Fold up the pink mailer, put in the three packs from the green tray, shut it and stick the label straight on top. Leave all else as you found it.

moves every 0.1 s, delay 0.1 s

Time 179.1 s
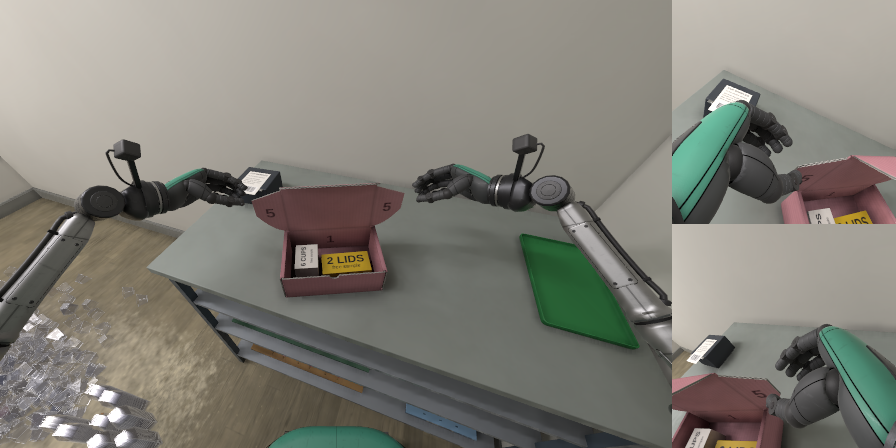C545 R551584363414550510511500599030t515524624i521569626m504569625r487570622l473572609e607585254 L449584359586550514517500401030t515476624i521431625m504431625r487430621l473428609e394585249 E500540

hold
L501500501
hold
hold
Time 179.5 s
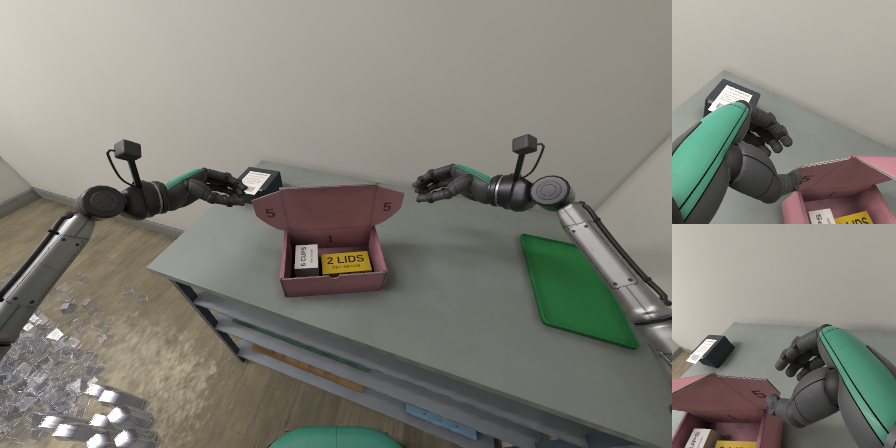C545 R551584363414550510511500599030t515524624i521569626m504569625r487570622l473572609e607585254 L449584360586550514517500401030t515476624i521431625m504431625r487430621l473428609e394585249 E500540

hold
R486505505500497500500t500504501i500495500m500495500r500495500l500495500 L509506496500497500500t500495500i500505500m500505500r500504501l499505500
R473510509500495500500 L517511493500494500500t500495499i500503499m500501499r500505501
R469513508500496500500t500502500i500498500m500498500 L522514495t500498500i500502500m500502500r500501500l500501500
R477511503t500506498i500496499m500498499 L519511500t500498500i500502500m500501500r500502500l500502500
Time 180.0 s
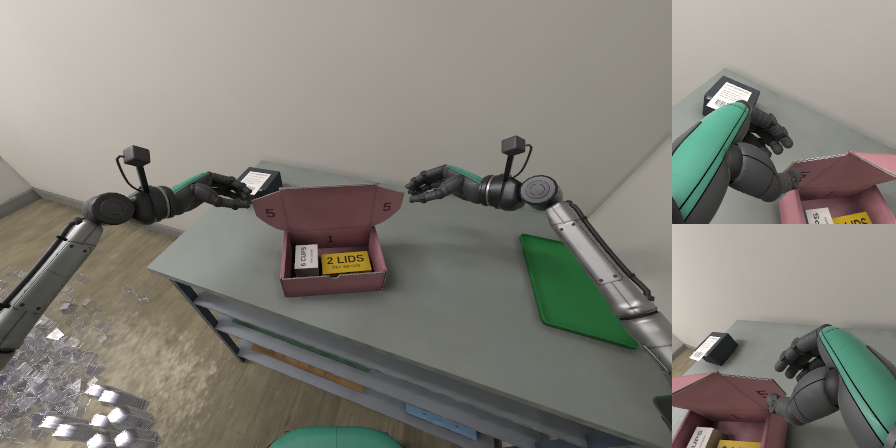C545 R544587365413550506507500600023t515527625i521565626m504565625r487566622l473568609e603586259 L454587358585550519521500402023t515472624i521434625m504433625r487434622l472432609e395587246 E500540

R487506500t500502500i500499500m500499500 L513507502t500492498i500505499m500503499l500501500
R495502500500500500500 Lt500501500i499500500m499500500
Lt500495499i500502500m500501500
Rt500502500i500497500m500498500r500497500l500498500 Lt500502501i500500501r500503500l500503500
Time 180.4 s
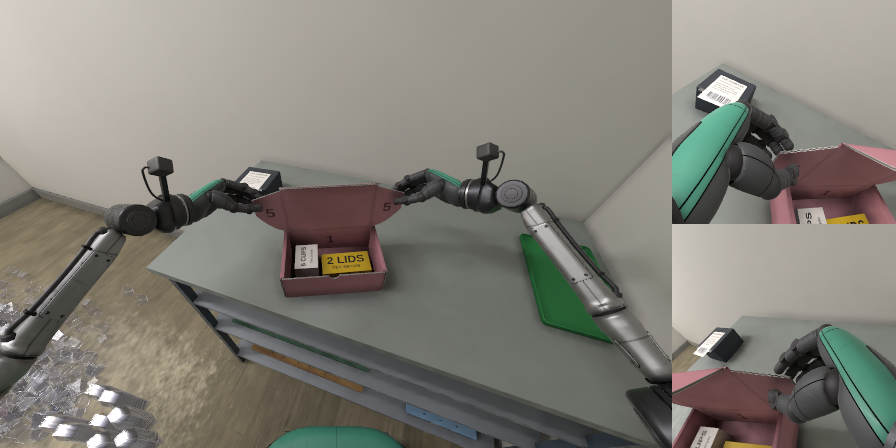C545 R539589366413550505506500600019t515530624i521564626m504564625r487565622l473567609e602587259 L458589358585550519522500402016t515468623i521437625m504435624r487435622l472433609e397588247 E500540

Rt500506500i500494500m500495500r500495500l500496500 Lt500498501i500504501m500504501r500506500l500506500
Ri500494500m500495500r500495500 Lt500498501i500505500m500504500
Rt500505500i500494500m500495500r500495500l500496500 Lt500497500i500506500m500505500r500506500l500506500
Rt500505500i500494500m500495500r500495500l500496500 Lt500495500i500507500m500506500r500506500l500506500
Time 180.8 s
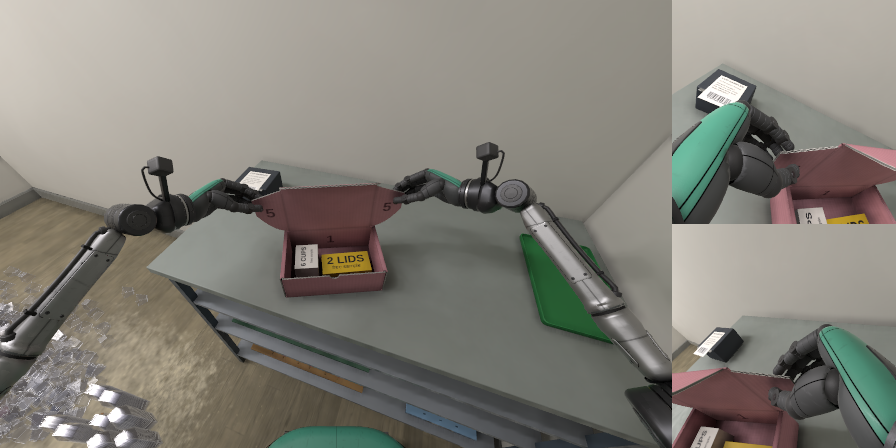C545 R539589366413550505506500600009t515535625i521559626m504560625r487560622l473564609e602587259 L458589359585550519522500402013t515467624i521440626m504438625r487440622l472438609e397588247 E500540

Rt500505500i500494500m500495500r500495500l500496500 Lt500496500i500506500r500506500l500506500
Rt499505500i500494500m500495500r500494500l500496500 Lt500496500i500507499m500505500r500501499l500506500
Rt499501500m500494500r500499500l500496500 Lt500496500m500506500
Rt500507498i499496498m500499499r500498499l500492500 Lt499500500
